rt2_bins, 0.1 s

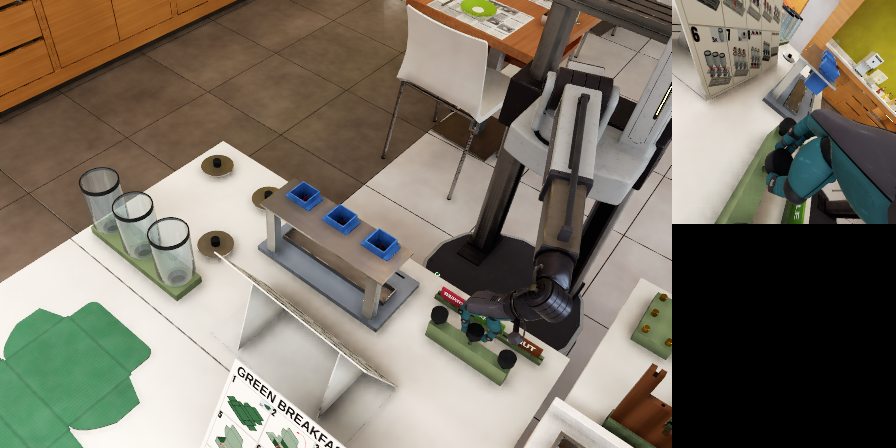R 677 125 891, 0 0 -100, 1 -100 0, 32, tips 15 21 122, 24 67 123, 6 69 123, -8 29 70, -16 30 60. Base. Camera 1526 331 2067, -55 -40 -73, -63 77 6

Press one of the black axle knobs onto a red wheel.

0 127 127 138 130 127 126 208 128 128 128 128 127 128 128 128 128 128 128 127 128 128 127 128 128 128
